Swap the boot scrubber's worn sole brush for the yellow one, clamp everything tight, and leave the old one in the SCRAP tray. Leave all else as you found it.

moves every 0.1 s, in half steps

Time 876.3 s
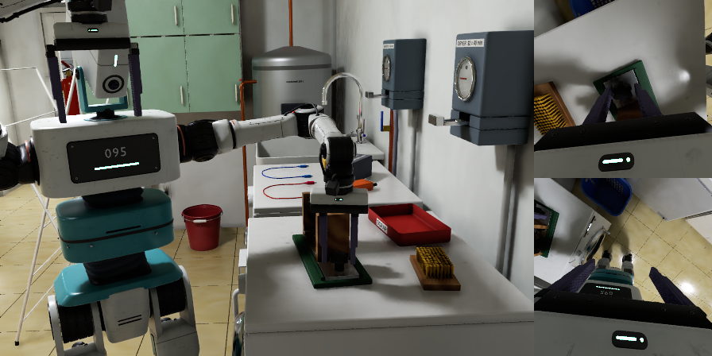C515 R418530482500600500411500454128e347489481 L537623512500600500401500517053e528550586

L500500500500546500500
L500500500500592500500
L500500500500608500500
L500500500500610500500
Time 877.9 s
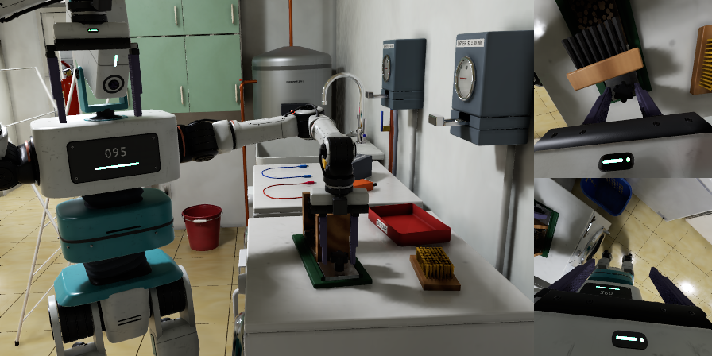C515 R418531482500600500411500454128e347489481 L537624512500600500598500482053e528551586

L500498500500610500500
L500500500500610500500
L500502500500610500500
L500502500500608500500e500498500
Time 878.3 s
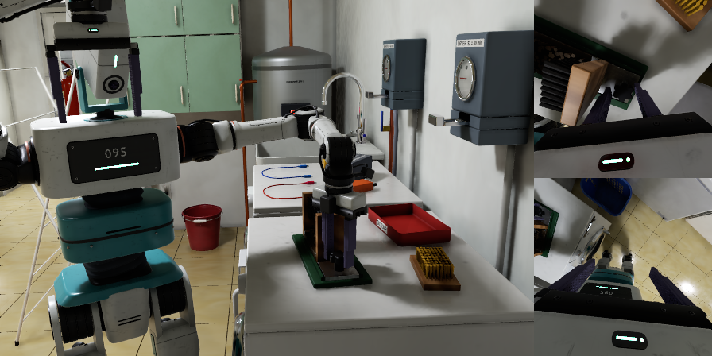C515 R418530482500600500411500454128e347489481 L537624512500600500553500415053e528552586

L500500500500608500500
L500498500500610500500
L500500500502610501500
L500500500502606501500
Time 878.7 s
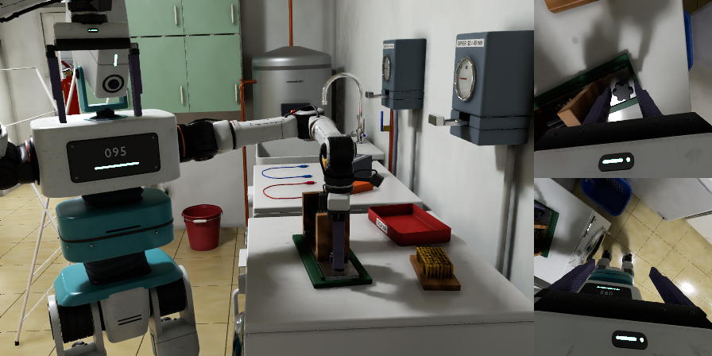C515 R418531482500600500411500454128e347489481 L537624512500600500473500404053e528552586

L500500500500590500500e499494502
L502500501498570499500
L500498500500538500500
L500500500500512500500
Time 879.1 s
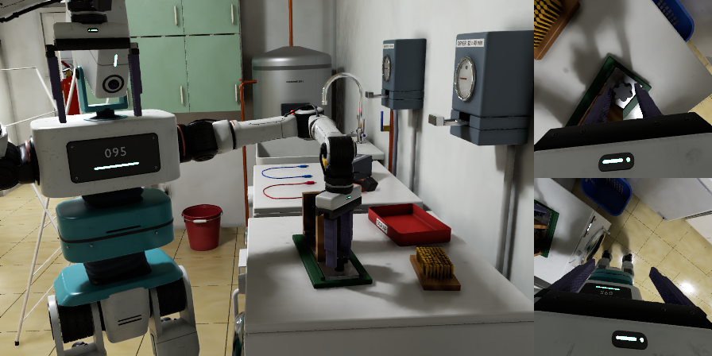C515 R418530482500600500411500454128e347489481 L537623512500600500436500423053e528551586

hold
L500502500500500500460
L500500500500500500460
L500500500500500500460
hold
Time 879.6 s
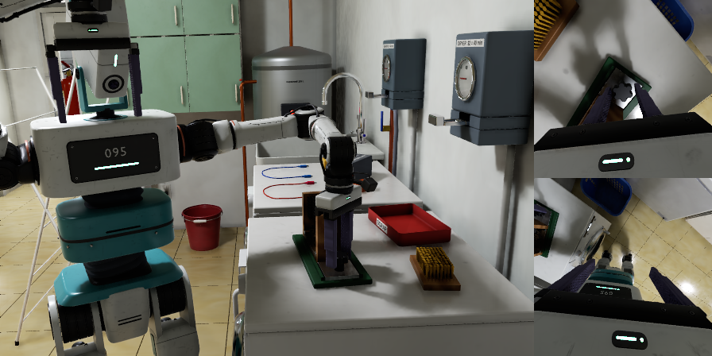C515 R418530482500600500411500454128e347489481 L538623512500600500435500424047e528551586

hold
L500500500500498500460
L500500500500496500500
L500496500500484500500
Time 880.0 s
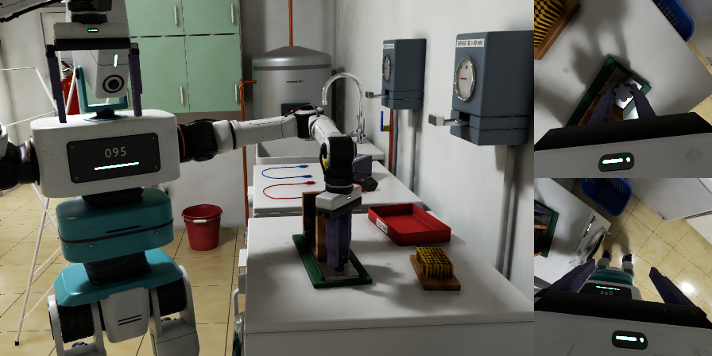C515 R418531482500600500411500454128e347489481 L538623512500600500438500422040e528551586

L500494500500464500500
L500494500500436500500
L500494500500410500500
L500494500500400500500
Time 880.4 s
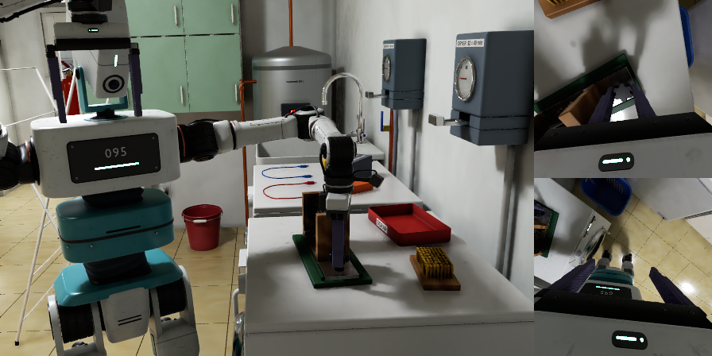C515 R418530481500600500411500454128e347489481 L538623511500600500487500401040e528552586

L500494500500398500500e500492497
L500494500500396500500
L499494502500396500500
L499494502500396500500
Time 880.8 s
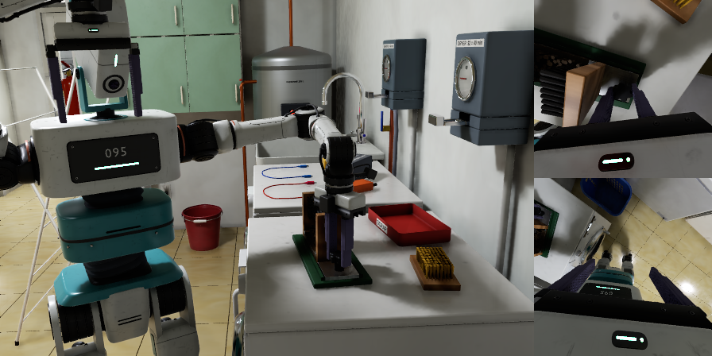C515 R418531481500600500411500454128e347489481 L538623511500600500560500420040e528551586

L499494502500396500500
L499494502500398500500
L499494502500398500500e500494497
L499494502500396500500
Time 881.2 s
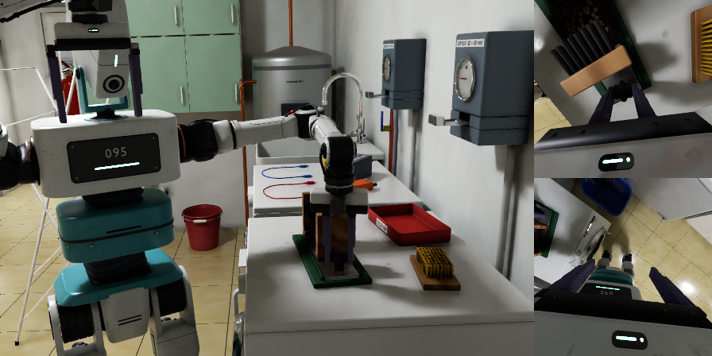C515 R418531481500600500411500454128e347489481 L538623511500600500599500486040e528551586

L499494502500396500500
L498494503500396500500
L498494503500396500500
L498494503500398500500e499494502
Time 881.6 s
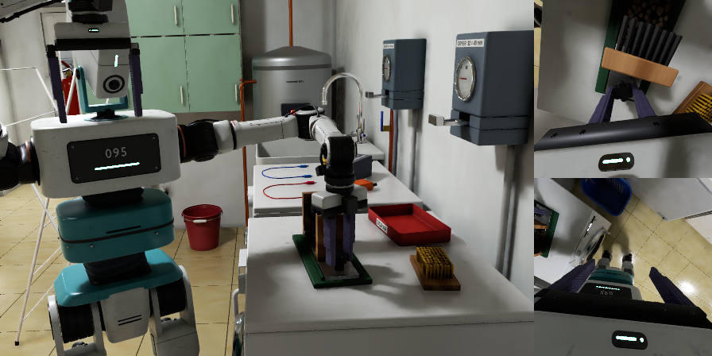C515 R418531481500600500411500454128e347489481 L538623511500600500580500560040e528551586

L496494502500398500500
L496494502500396500500
L496494502500396500500
L496494502500398500500
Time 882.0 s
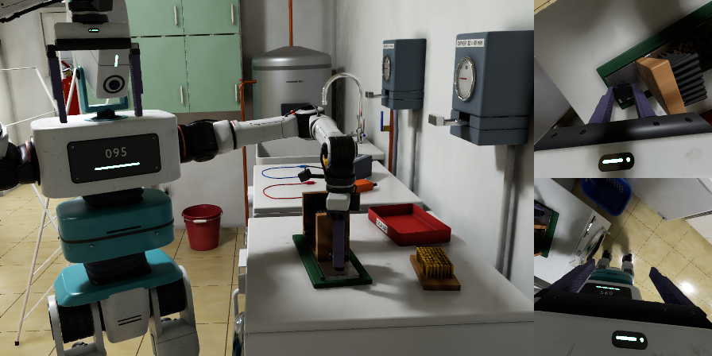C515 R418531481500600500411500454128e347489481 L538623511500600500515500599040e528551586

L496494502500398500500e499494502
L497494500500396500500
L497494500500396500500
L497494500500396500500
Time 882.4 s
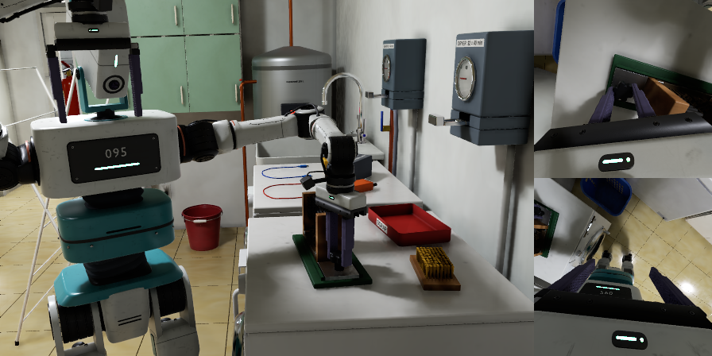C515 R418531482500600500411500454128e347489481 L538623512500600500441500581040e528550586

L497496500500396500500
L497496500500396500500e499492502
L497496500500402500500
L498496499500440500500
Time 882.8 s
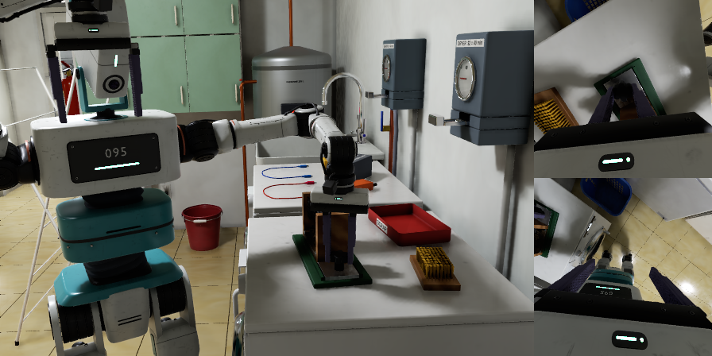C515 R418531482500600500411500454128e347489481 L538623512500600500402500521040e528550586

L498496499500480500500
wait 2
L498498499500500500513
L498500499
hold
L498500499500508500500
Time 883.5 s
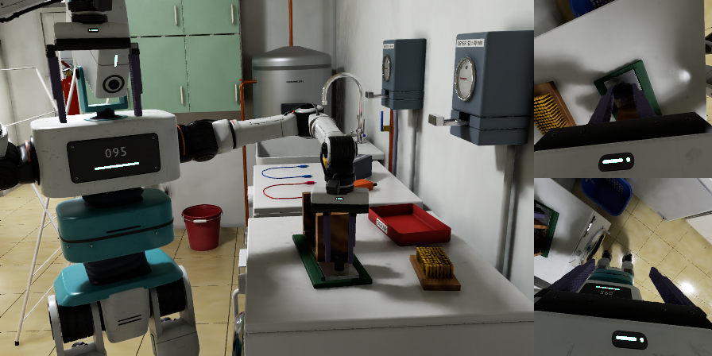C515 R418530482500600500411500454128e347489481 L538623512500600500401500517042e528550586

L498500499500546500500
L499502502501586498500
L500502503500606500500
L502500501500610500500
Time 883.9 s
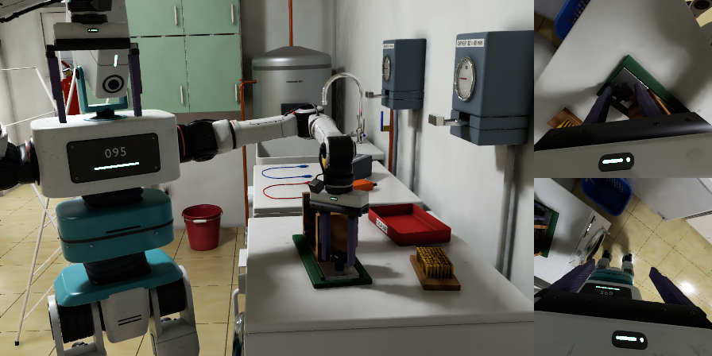C515 R418531482500600500411500454128e347489481 L537623511500600500425500566053e528551586

L500500500500610500500e499494502
L500500500500610500500
L500498500500610500500
L500500500500610500500
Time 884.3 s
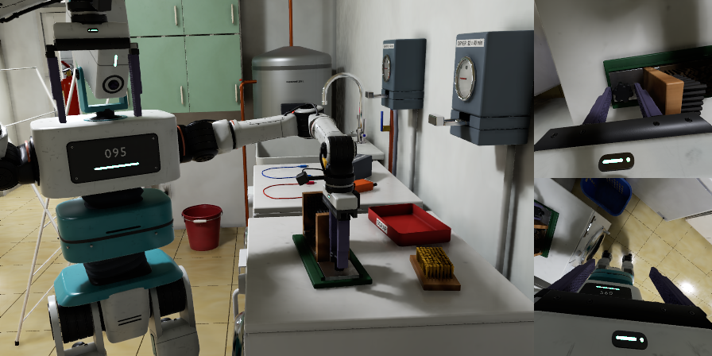C515 R418530482500600500411500454128e347489481 L537623512500600500498500600053e528550586

L500502500500610500500
L500500500500610500500
L500500500500610500500e500500500
L500500500500610500500
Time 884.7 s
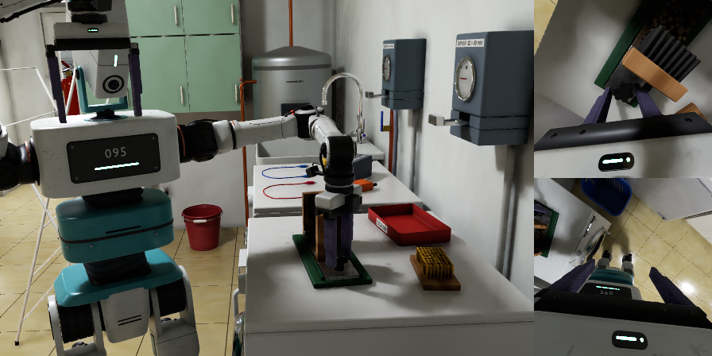C515 R418530482500600500411500454128e347489481 L537623511500600500573500568053e528551586

L500500500500610500500
L499500502500608500500e499496502
L500500500500608500500
L500498500500610500500
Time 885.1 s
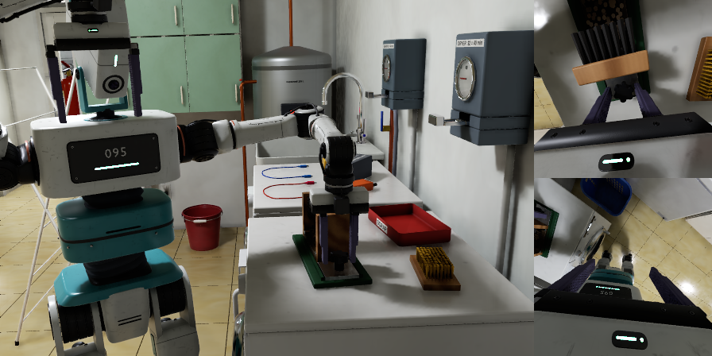C515 R418531482500600500411500454128e347489481 L537623511500600500600500493053e528550586

L500500500500610500500
L500500500500610500500
L500500500500610500500
L500500500500610500500e499494502
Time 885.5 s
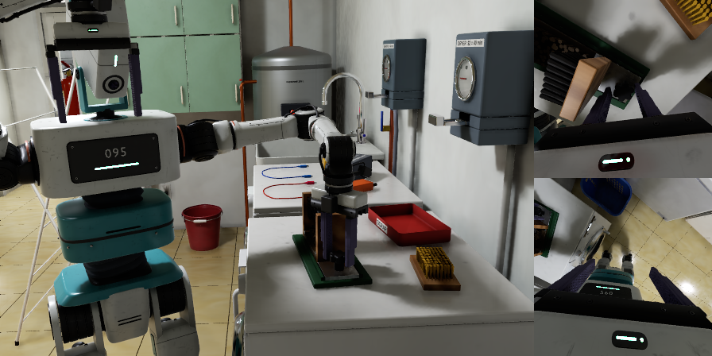C515 R418530482500600500411500454128e347489481 L537623512500600500561500421053e528552586

L500500500500610500500
L500500500500610500500
L500502500502610501500
L500500500500606500500
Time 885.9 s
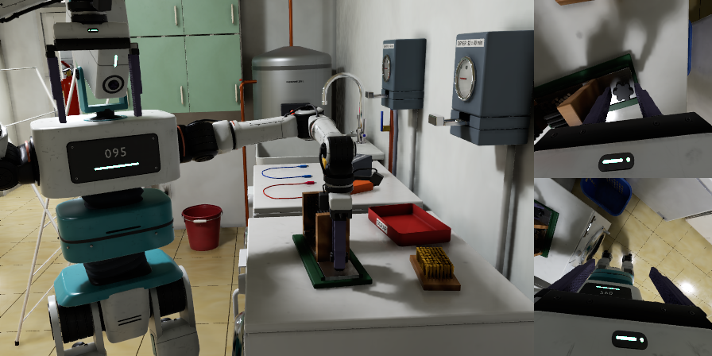C515 R418530482500600500411500454128e347489481 L537623512500600500483500401053e528551586

L500500500500590500500
L502500501501568498500
L500500500501538498500
hold
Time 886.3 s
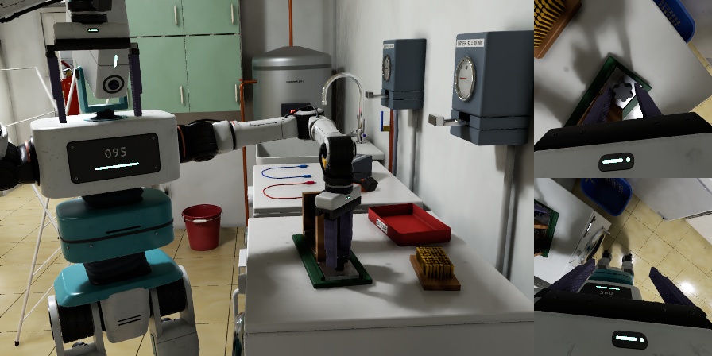C515 R418530482500600500411500454128e347489481 L537623512500600500436500423053e528552586

L500500500500502500500
L500500500500500500460
L500500500500500500460
L500500500500500500460
hold
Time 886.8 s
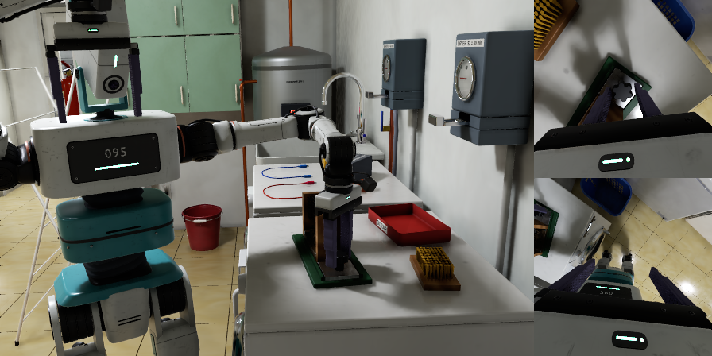C515 R418530482500600500411500454128e347489481 L537623512500600500436500424047e528552586

L500500500500498500460
L500500500500500500490
L500498500500498500490
L500496500500484500490e500492497
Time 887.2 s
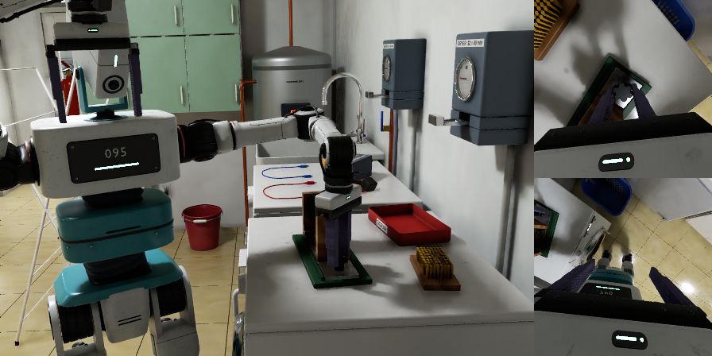C515 R418531482500600500411500454128e347489481 L537623512500600500436500423040e528552586

L500492500500464500500
L500492500500434500500
L500492500500410500500
L500492500500400500500
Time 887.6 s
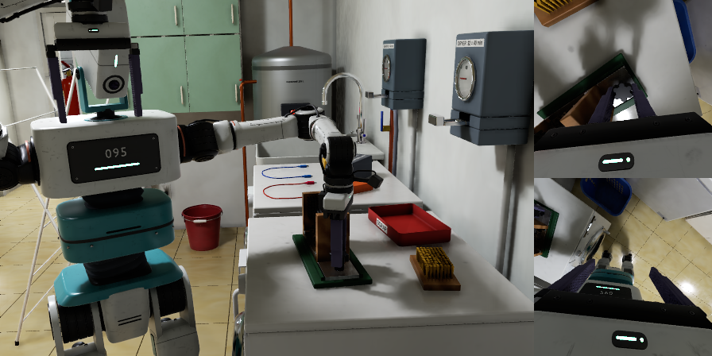C515 R418531481500600500411500454128e347489481 L537623512500600500477500403040e528551586

L500492500500396500500
L500492500500396500500e499492502
L500492500500396500500
L502492501500396500500
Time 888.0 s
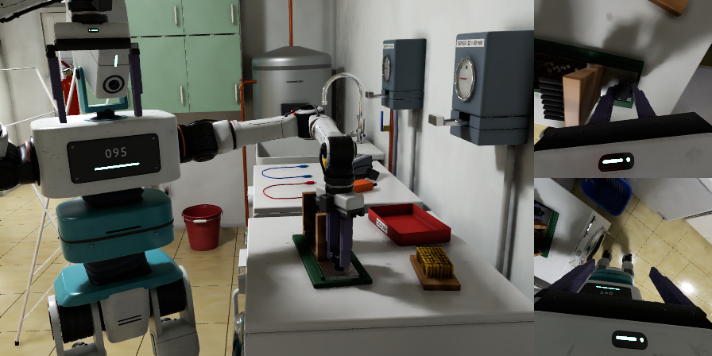C515 R418531481500600500411500454128e347489481 L537623511500600500553500415040e528551586

L500492503500398500500
L500492503500398500500
L500492503500396500500
L499492502500396500500e499494502
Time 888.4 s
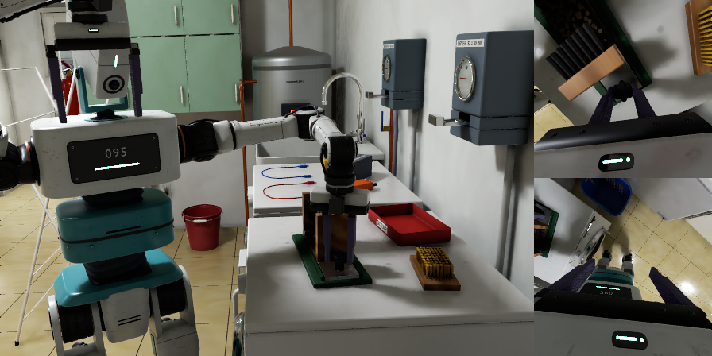C515 R418531481500600500411500454128e347489481 L538623511500600500597500476040e528551586

L498494503500396500500e499492502
L498494503500396500500
L498494503500396500500
L498494503500398500500
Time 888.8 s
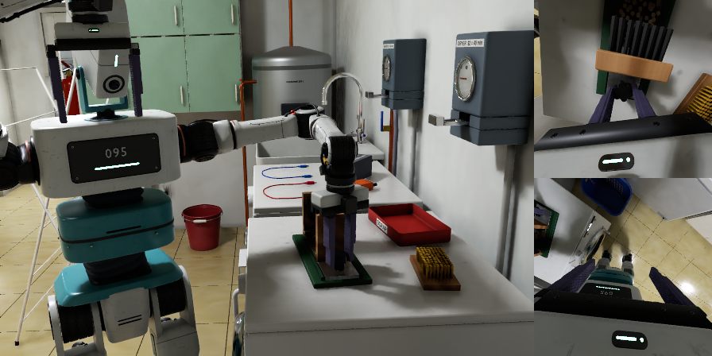C515 R418531481500600500411500454128e347489481 L538623511500600500585500552040e528551586

L498494503500398500500
L496494502500396500500e499494502
L496494502500396500500
L496494502500398500500
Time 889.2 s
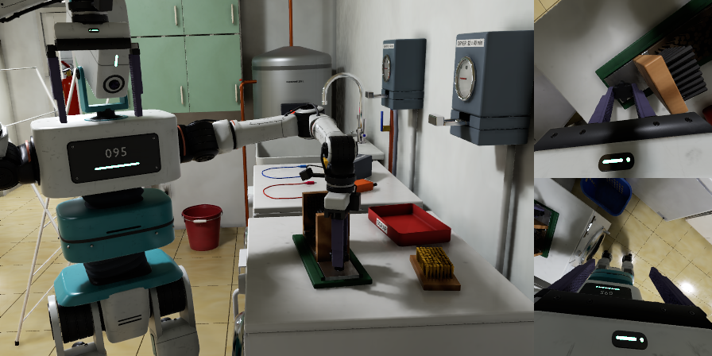C515 R418531481500600500411500454128e347489481 L538623511500600500524500597040e528550586

L496494502500398500500
L494494501500396500500
L494494501500396500500
L496494499500398500500e500492497
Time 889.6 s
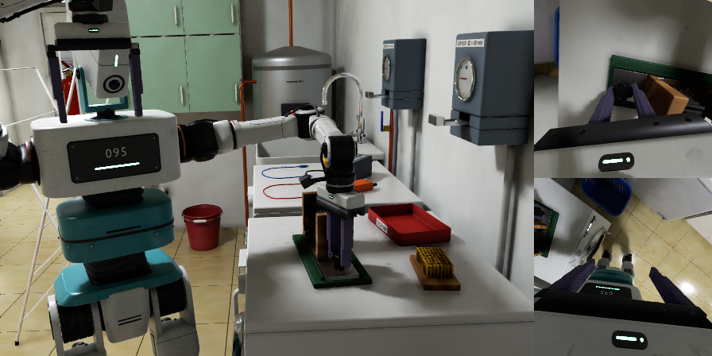C515 R418531482500600500411500454128e347489481 L538623512500600500449500586040e528551586

L496494499500398500500
L496494499500396500500
L496494499500402500500
L497494498500438500500
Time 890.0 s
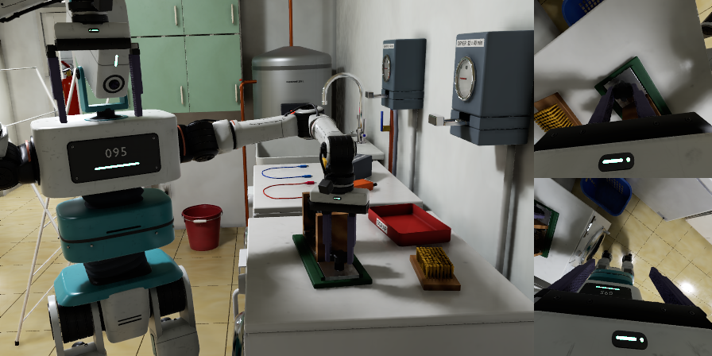C515 R418531482500600500411500454128e347489481 L538623512500600500404500527040e528551586

hold
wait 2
L497496498500500500513
L497498498
hold
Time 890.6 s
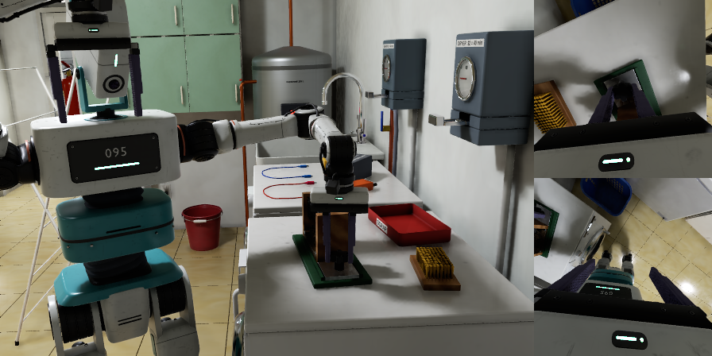C515 R418530482500600500411500454128e347489481 L538623512500600500401500517040e528551586

L497500498500510500500
L497500498500548500500
L499500502502588501500e500494497
L502500501502606501500
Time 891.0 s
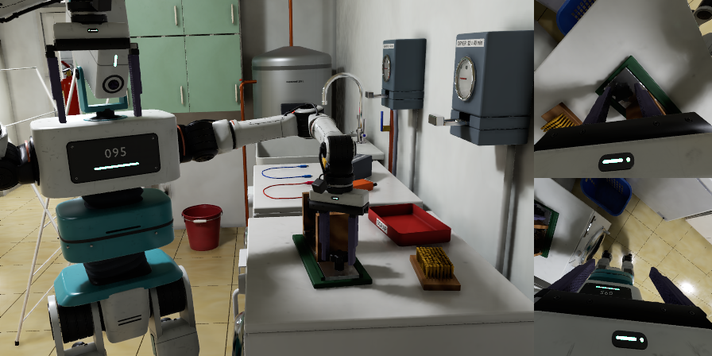C515 R418531482500600500411500454128e347489481 L537623511500600500418500558053e528550586

L500500500500610500500
L500502500500610500500
L500500500500610500500
L502500501500610500500e500500500
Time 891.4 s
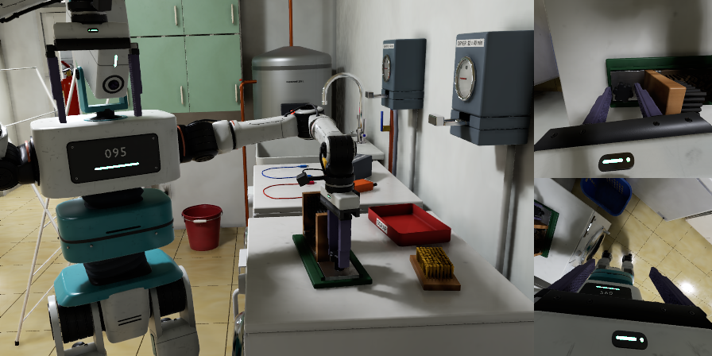C515 R418530482500600500411500454128e347489481 L537623511500600500488500599053e528551586

L499500502500610500500
L500500500500610500500
L500500500500610500500e500500500
L500500500500608500500
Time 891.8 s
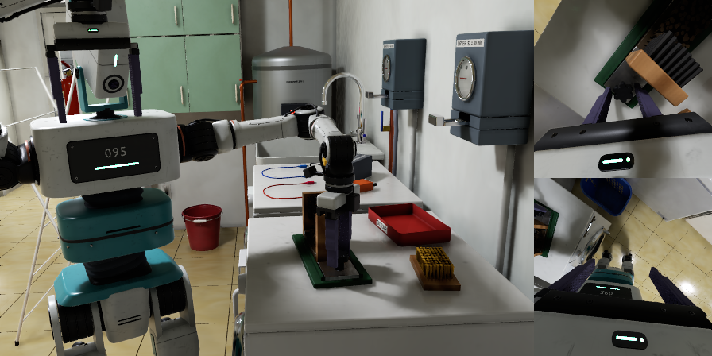C515 R418530482500600500411500454128e347489481 L537623511500600500565500576053e528551586

L500500500500608500500
L502500501500610500500e499496502
L500500500500610500500
L498500499500610500500
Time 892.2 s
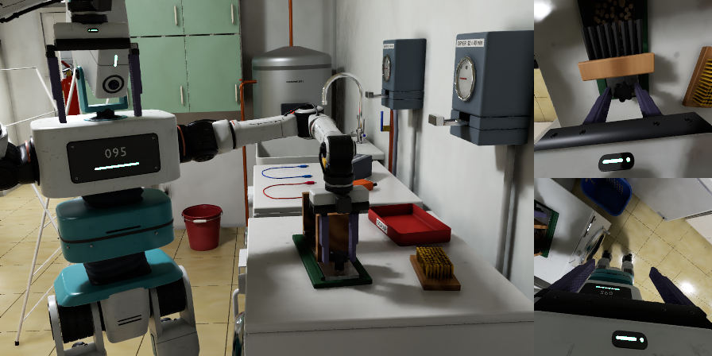C515 R418531482500600500411500454128e347489481 L537623511500600500600500503053e528550586

L500500500500610500500
L502500501500610500500
L500500500500610500500
L500500500502610501500e500492497
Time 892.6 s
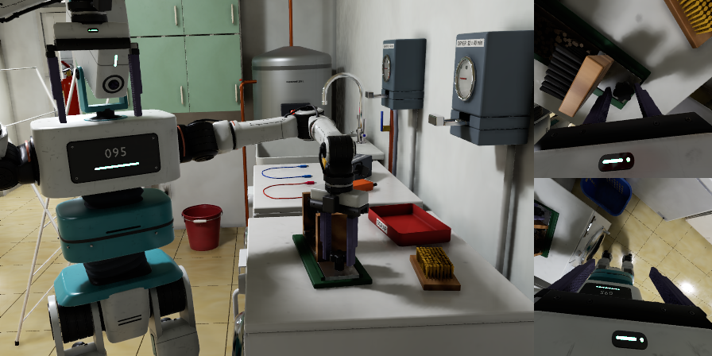C515 R418530482500600500411500454128e347489481 L537623512500600500569500428053e528552586

L500500500502610501500
L500498500500610500500
L499500502500610500500
L500500500500610500500
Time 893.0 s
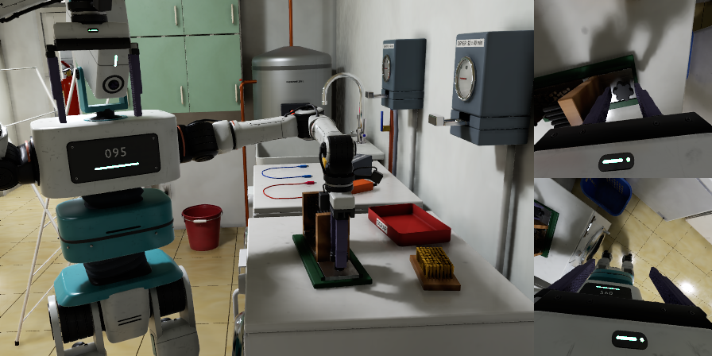C515 R418530482500600500411500454128e347489481 L537623512500600500493500400053e528551586

L500500500500606500500
L500500500500590500500
L500500500500568500500e500494497
L501500498500538500500
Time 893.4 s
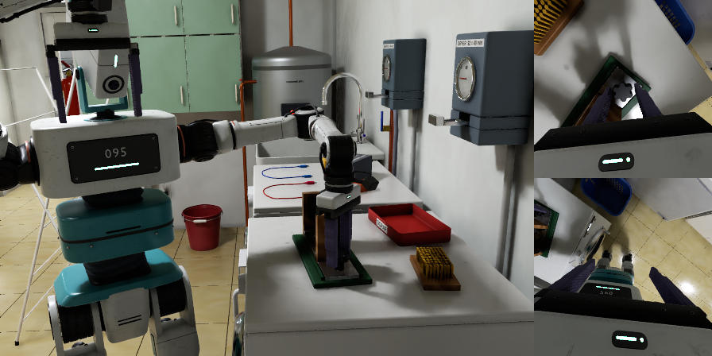C515 R418531482500600500411500454128e347489481 L538623512500600500438500422053e528551586

hold
hold
L500500500500500500460
L499500502500500500460
L500500500500500500460
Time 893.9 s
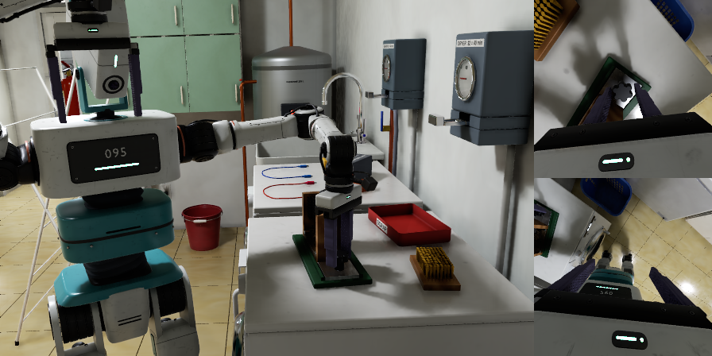C515 R418530482500600500411500454128e347489481 L537623512500600500436500423043e528551586

L500500500500500500460
L500500500500496500490
L500496500500482500490
L500494500500464500490
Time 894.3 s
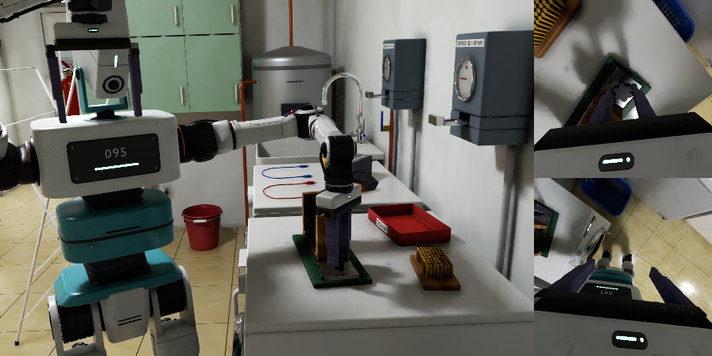C515 R418531482500600500411500454128e347489481 L538623512500600500440500420040e528551586

L500492500500436500500
L500492500500408500500
L500496500500396500500
L500502500500396500500e499492502
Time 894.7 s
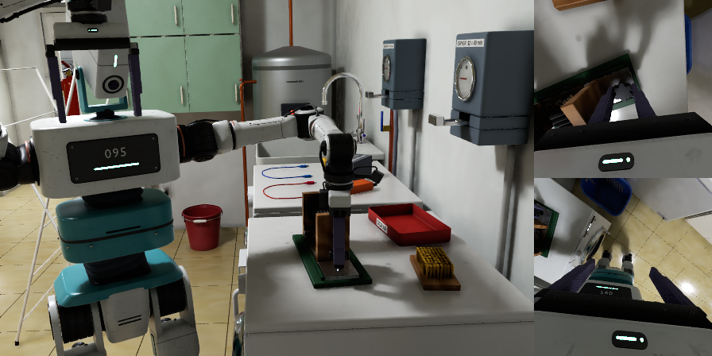C515 R418530482500600500411500454128e347489481 L537622512500600500498500400040e528551586

L500502500500396500500
L500500500500394500500
L500500500500394500500
L500500500500402500500
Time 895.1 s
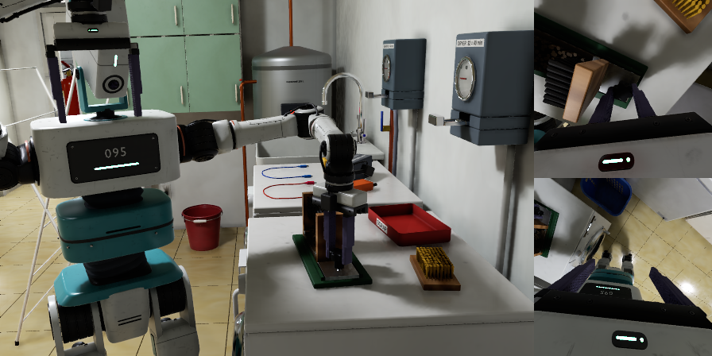C515 R418531482500600500411500454128e347489481 L538622511500600500570500429040e528551586

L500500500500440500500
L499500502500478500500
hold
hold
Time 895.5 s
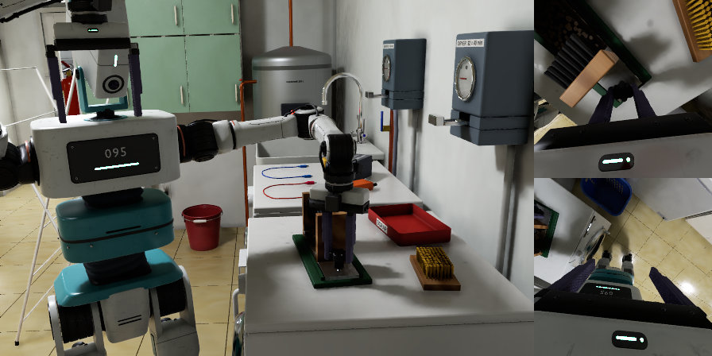C515 R418531482500600500411500454128e347489481 L537622511500600500587500451040e528551586

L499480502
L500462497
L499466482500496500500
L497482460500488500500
